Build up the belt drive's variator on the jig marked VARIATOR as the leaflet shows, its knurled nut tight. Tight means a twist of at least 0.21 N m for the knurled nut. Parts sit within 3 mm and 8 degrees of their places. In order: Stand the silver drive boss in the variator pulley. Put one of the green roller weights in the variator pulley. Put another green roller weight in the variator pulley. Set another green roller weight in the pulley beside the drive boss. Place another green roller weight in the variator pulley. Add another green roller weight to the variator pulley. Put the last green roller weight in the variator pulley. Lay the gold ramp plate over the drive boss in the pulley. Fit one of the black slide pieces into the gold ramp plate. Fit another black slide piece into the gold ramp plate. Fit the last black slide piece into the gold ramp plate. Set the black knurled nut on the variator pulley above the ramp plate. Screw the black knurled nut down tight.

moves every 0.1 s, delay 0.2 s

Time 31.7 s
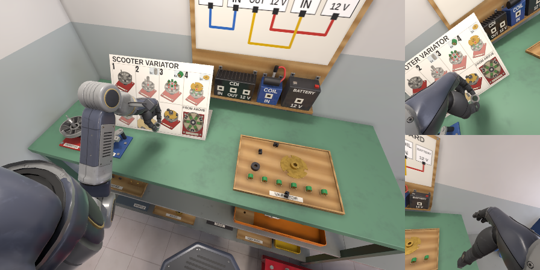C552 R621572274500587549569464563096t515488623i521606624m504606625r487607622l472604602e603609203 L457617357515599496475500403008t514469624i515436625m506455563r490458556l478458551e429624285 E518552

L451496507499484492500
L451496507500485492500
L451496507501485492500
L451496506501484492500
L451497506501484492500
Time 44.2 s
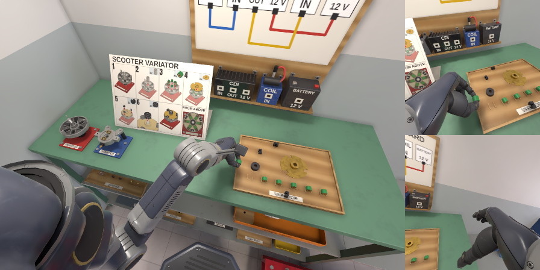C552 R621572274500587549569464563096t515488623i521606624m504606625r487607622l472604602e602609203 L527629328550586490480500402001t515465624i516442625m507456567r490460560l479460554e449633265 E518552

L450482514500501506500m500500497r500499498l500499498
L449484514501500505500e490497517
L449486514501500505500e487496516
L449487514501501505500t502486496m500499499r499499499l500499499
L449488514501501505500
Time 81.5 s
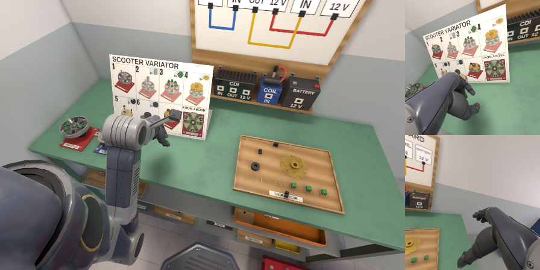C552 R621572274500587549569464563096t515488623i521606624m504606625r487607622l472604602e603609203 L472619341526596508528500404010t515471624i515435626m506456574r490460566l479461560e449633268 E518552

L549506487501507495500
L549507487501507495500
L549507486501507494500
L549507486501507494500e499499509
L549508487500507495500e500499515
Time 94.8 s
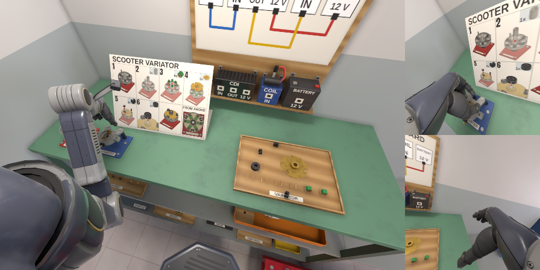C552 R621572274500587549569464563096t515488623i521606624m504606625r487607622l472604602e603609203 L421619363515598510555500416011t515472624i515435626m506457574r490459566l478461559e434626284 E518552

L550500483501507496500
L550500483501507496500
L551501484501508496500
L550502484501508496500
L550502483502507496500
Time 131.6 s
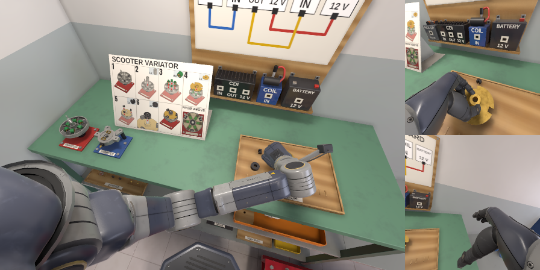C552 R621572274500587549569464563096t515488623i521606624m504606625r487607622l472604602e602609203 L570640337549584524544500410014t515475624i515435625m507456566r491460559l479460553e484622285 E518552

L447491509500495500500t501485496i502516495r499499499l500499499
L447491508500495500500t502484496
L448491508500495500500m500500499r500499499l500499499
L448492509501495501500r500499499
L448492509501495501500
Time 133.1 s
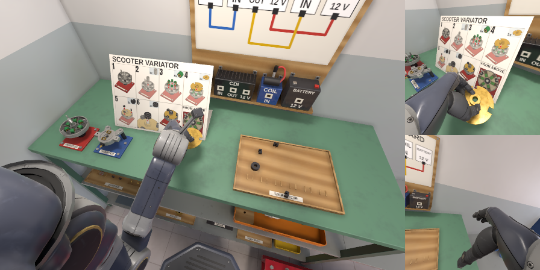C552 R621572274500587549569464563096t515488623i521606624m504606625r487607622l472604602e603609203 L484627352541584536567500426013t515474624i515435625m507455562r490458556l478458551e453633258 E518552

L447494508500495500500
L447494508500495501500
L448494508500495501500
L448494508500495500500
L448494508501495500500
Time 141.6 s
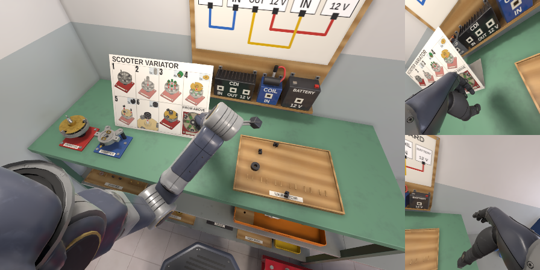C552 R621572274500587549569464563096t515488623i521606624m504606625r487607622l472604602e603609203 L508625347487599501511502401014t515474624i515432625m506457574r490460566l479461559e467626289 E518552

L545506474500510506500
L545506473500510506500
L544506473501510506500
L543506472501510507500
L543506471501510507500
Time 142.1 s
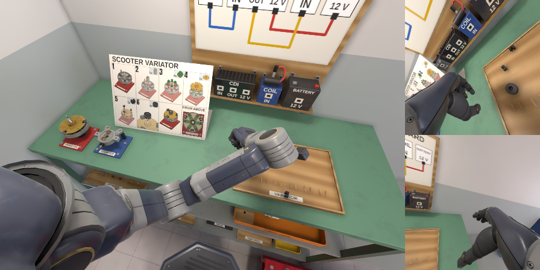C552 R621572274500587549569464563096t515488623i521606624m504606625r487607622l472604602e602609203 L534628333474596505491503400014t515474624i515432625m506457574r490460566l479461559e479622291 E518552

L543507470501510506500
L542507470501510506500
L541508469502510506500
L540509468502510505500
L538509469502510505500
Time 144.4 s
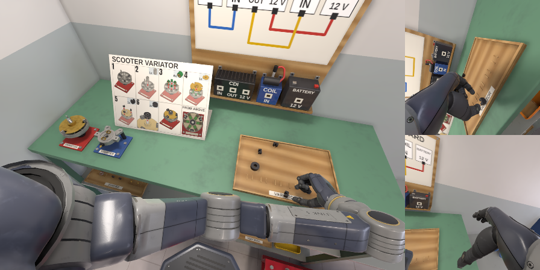C552 R621572274500587549569464563096t515488623i521606624m504606625r487607622l472604602e602609203 L575641304456587524456503410014t515474624i515432625m506457574r490460566l479461559e509605279 E518552

L492513503
L494507502
L497503501
hold
L499499499
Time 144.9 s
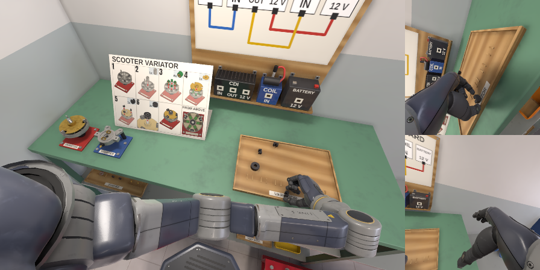C552 R621572274500587549569464563096t515488623i521606624m504606625r487607622l472604602e602609203 L571648306456586525455503411014t515474624i515432625m506457574r490460566l479461559e504610280 E518552

hold
Lt500495500i500504500
L499500499t500494500
Li500505500
Lt500500499i500505500
Li500505500
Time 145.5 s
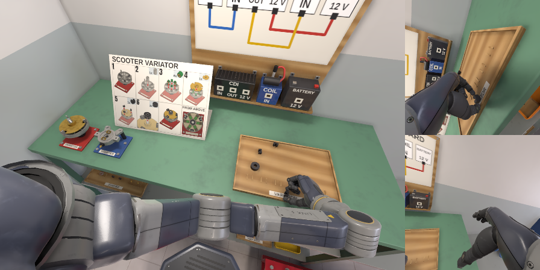C552 R621572274500587549569464563096t515488623i521606624m504606625r487607622l472604602e602609203 L572648306456586525455503411011t515472625i515435625m506457574r490460566l479461559e504610280 E518552

L499500501i501505500
Li501505500
Lt501500500i501505500
L498495499t501496500i500504499
L495489500t501490498i501508497m500500497r500500497l500499498
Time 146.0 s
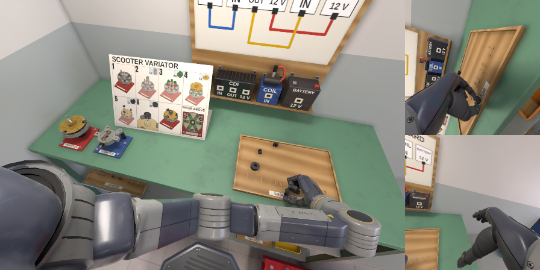C552 R621572274500587549569464563096t515488623i521606624m504606625r487607622l472604602e602609203 L572648306456587525455503411009t515474624i516442626m506457574r490460566l479461559e504610280 E518552

L481483506t501484496i502512495l500500497e487507512
L465480512500502500500i502512495m500500497r500500497
L455483515t501484496i502514495m500500497r500500497l501500498
L451486516500502500500m500500497r500500497l501499498
L449488517m500500497r500500497l501499498
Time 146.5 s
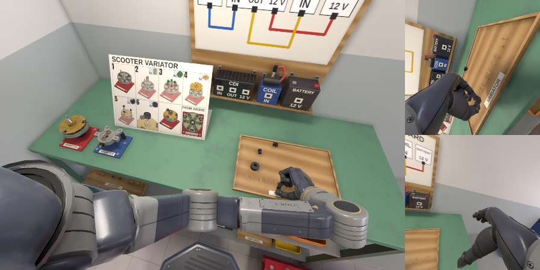C552 R621572274500587549569464563096t515488623i521606624m504606625r487607622l472604602e602609203 L561640310457587526454503412007t515472624i516443625m507457571r490460563l479461557e497614284 E518552

L449489517501502501500
L449490517501502501500m500500497r500500497l500500498
L449490517500502501500
L449491517500502501500
L449491517m500500497r500499498l500499498
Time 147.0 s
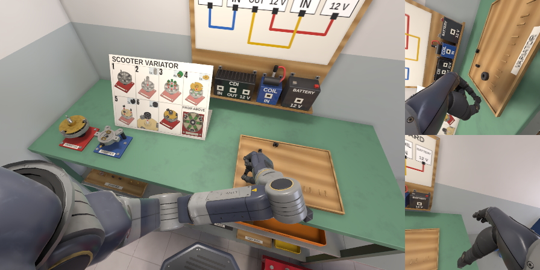C552 R621572274500587549569464563096t515488623i521606624m504606625r487607622l472604602e602609203 L534634320459587527450504413007t514471624i516443626m507456567r490460559l479460553e475625286 E518552

L449491517501502500500
L450492517
L449493517500502501500m500499498r499499499l500499499
L449493517500502501500
L449493517500502500500
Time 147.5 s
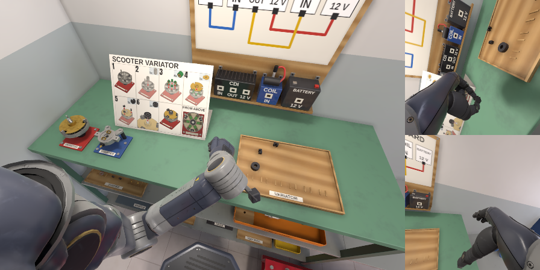C552 R621572274500587549569464563096t515488623i521606624m504606625r487607622l472604602e603609203 L506629329460587529447504415007t514471624i516443626m507456564r491459557l479459551e457632273 E518552

L449493517500502500500r500498499
L449493517501502501500
L449493517501502501500
L449494517500502500500
L449494517500502500500
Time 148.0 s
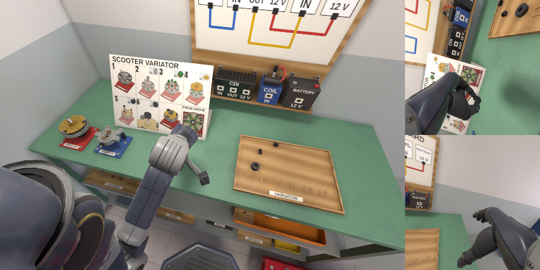C552 R621572274500587549569464563096t515488623i521606624m504606625r487607622l472604602e603609203 L478626339461587530443503418007t514471624i516443626m507455562r490457555l478458551e451633258 E518552

L449494517501502500500
L449494517501502500500
L449495517
L449495517500502501500
L449495517
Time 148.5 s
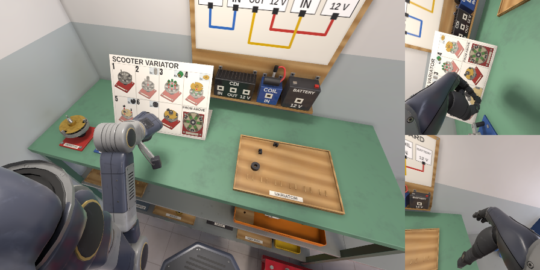C552 R621572274500587549569464563096t515488623i521606624m504606625r487607622l472604602e603609203 L450622349462587532441504420007t514471624i516443626m507455562r490457555l478458550e453633261 E518552

L449495517500502500500
L449496517500502500500
L449496517500502500500e477491527
L449496517500502500500
L449497516501502500500
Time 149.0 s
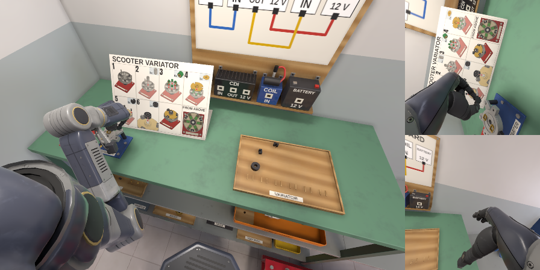C552 R621572274500587549569464563096t515488623i521606624m504606625r487607622l472604602e603609203 L422620359463587533437503422007t514471624i516443626m507455562r490457555l478458550e447631277 E518552

L450498516501502500500
L449498517
L449499517500502501500
L449500516500502501500
L450501517501502500500
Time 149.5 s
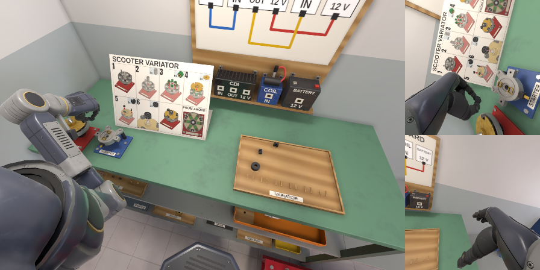C552 R621572274500587549569464563096t515488623i521606624m504606625r487607622l472604602e603609203 L394619369465587535434504425007t514471624i516443626m507455562r490457555l478458550e433623290 E518552

L451503517501502500500
L453507516
L457510514500501501500
L471512509500501501500
L485511504
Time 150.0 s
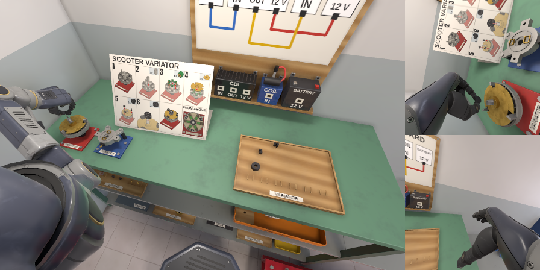C552 R621572274500587549568464563096t515488623i521606624m504606625r487607622l472604602e603609203 L366622379466587536432504427007t514471624i516443626m507455562r490457555l478458550e417610299 E518552

L495507501
hold
hold
hold
L501500499500501500500
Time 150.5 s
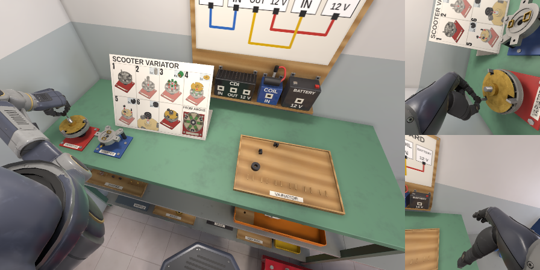C552 R621572274500587549569464563096t515488623i521606624m504606625r487607622l472604602e603609203 L360626381466587536431503428007t514471624i516443626m507455562r490457555l478458550e412605301 E518552

hold
hold
L501500499
L501503499
L501506499
L500507499
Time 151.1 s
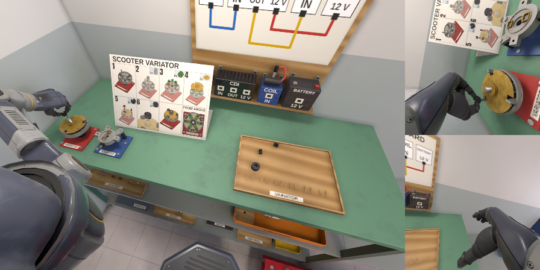C552 R621572274501587549568464563096t515488623i521606624m504606625r487607622l472604602e603609203 L360626381466587537430503428007t514471624i516443626m507455562r490457555l478458550e412605301 E518552

L500507500
L500507500
L500508500t504486496
L500509500
L500510501
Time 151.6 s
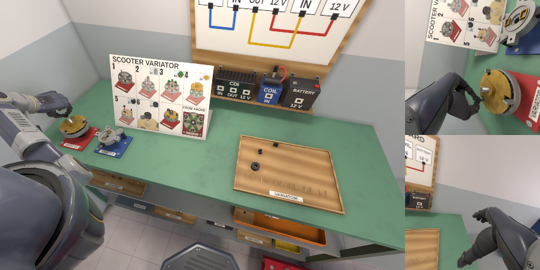C552 R621572274500587549569464563096t515488623i521606624m504606625r487607622l472604602e603609203 L360629381466586537430503428007t514471624i516443626m507455562r490457555l478458550e413606301 E518552

L500510501
L499508499
hold
L500498497
L501498498
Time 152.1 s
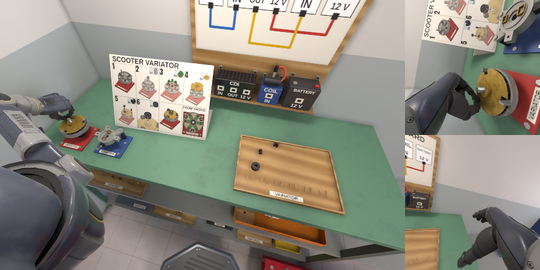C552 R621572274500587549568464563096t515488623i521606624m504606625r487607622l472604602e603609202 L360632381466587537430503428007t516471624i516443626m507455562r490457555l478458550e413606300 E518552

Lt501486496
hold
hold
hold
hold
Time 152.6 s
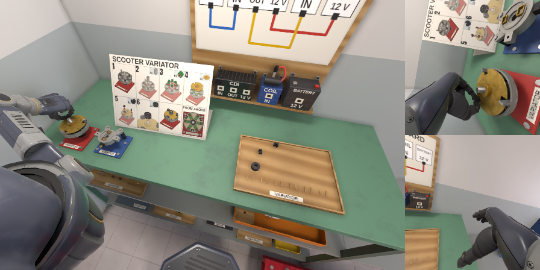C552 R621572274501587549569464563096t515488623i521606624m504606625r487607622l472604602e603609203 L360632381466587537430503428007t516471624i516443626m507455562r490457555l478458550e413606300 E518552

L501499498
hold
hold
hold
Lt500493498i501508497
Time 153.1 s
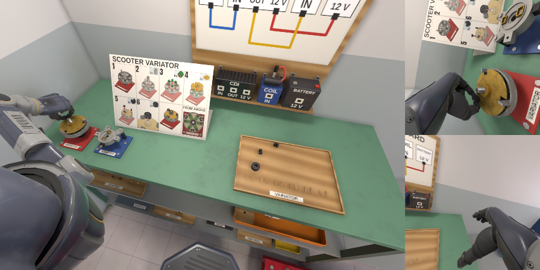C552 R621572274500587549568464563096t515488623i521606624m504606625r487607622l472604602e603609203 L361632381466587537430503428007t515471624i516443626m507455562r490457555l478458550e414607300 E518552

L500500499t500499500i500501500
Lt500502500i500499500
Lt501503500i500497500
Lt501504500i500497500
Lt500504500i499491499m500500502r500501502l500501501
Lt499501500i499493499m500501507r500502506l500502505
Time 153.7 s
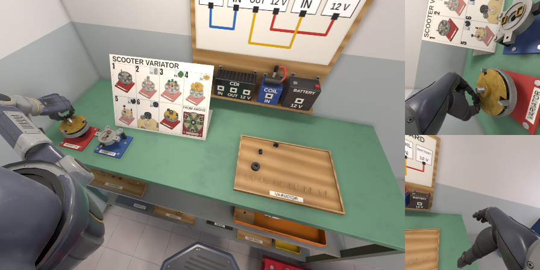C552 R621572274500587549569464563096t515488623i521606624m504606625r487607622l472604602e603609203 L361632381466587537430503428011t515473624i516440626m507455562r490457555l478458550e413607300 E518552

Lt499498500m500501505r500501504l500501504
L501498499t500498500m499501507r500503504l501502504
L501494499m499500505r500501505l501501504
L503489498500499499500m500500505l501501504
L514479497498498498500r500499503
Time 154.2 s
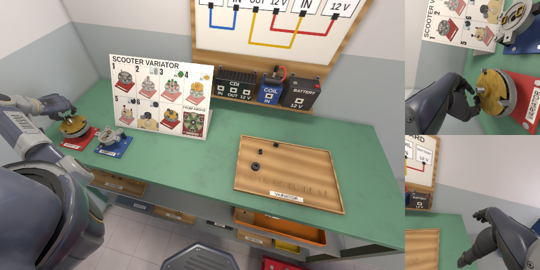C552 R621572274500587549568464563096t515488623i521606624m504606625r487607622l472604602e603609203 L361632381466587537430503428015t515475624i515432625m507457569r490459560l478460555e414607300 E518552

L527472495496497496500m500500502r500500502
L539476493495496494500l500500501
L547484492495495494500
L550489492495495494500
L551492491495495493500
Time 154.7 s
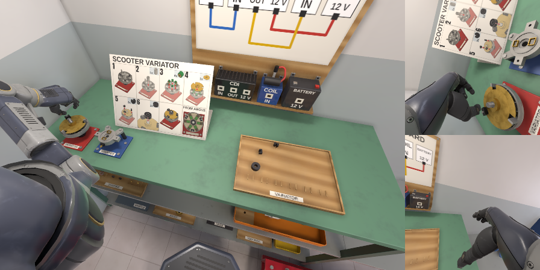C552 R621572274501587549569464563096t515488623i521606624m504606625r487607622l472604602e603609203 L372621379470590531434504425015t515474624i515432625m506457574r490460566l479461559e417609301 E518552

L551495491495496493500
L551496491495496493500
L550497491495495493500
L550498491495496493500
L551499491495496493500
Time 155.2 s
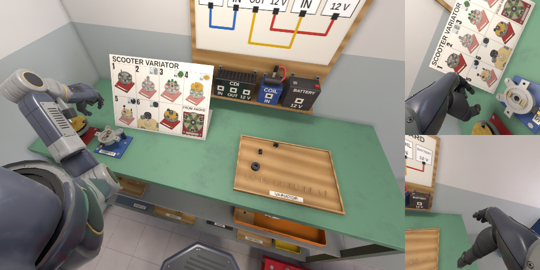C552 R621572274501587549569464563096t515488623i521606624m504606625r487607622l472604602e603609203 L401617374478596520442504419015t515474624i515432625m506457574r490460566l479461560e429617300 E518552

L551500491496496493500
L550501491496496493500
L550501491496495493500
L550501492496495493500
L550502492496496493500
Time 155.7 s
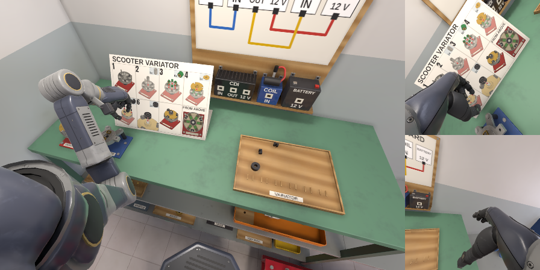C552 R621572274500587549569464563096t515488623i521606624m504606625r487607622l472604602e603609203 L429617369490599511449504414015t515474624i515432625m506457574r490460566l479461560e440622296 E518552

L550503491496496492500
L549503491496495492500
L549503491497495493500
L550504491497496493500
L550505491497496492500
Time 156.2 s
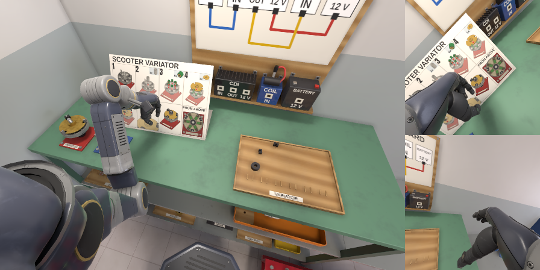C552 R621572274500587549569464563096t515488623i521606624m504606625r487607622l472604602e603609203 L458619365503600503458503409015t515474624i515432625m506457574r490460566l479461560e450626292 E518552

L549505491497495492500
L549505491497496492500
L549506491498496492500
L549507491498495493500
L549507491498495492500
